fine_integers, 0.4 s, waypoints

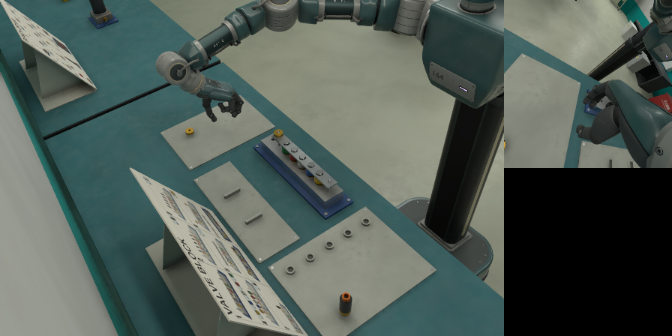R 545 -377 915, 0 3 -100, -97 22 0, 42, tips 15 18 124, 24 75 125, 6 75 125, -10 40 66, -21 39 59. Base. Camera 957 577 1733, -31 -63 -71, -84 54 -11
54469,-37669,91512,-19438,24418,351,4192,1464,1846,12412,2359,7545,12549,642,7532,12520,-985,4029,6552,-2109,3938,5904,0,0,0

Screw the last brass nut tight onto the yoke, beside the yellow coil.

58492,-43967,90913,-27031,15731,118,4236,1460,1781,12398,2436,7552,12548,567,7474,12535,-990,4003,6557,-2119,3936,5993,-1,-5,-1
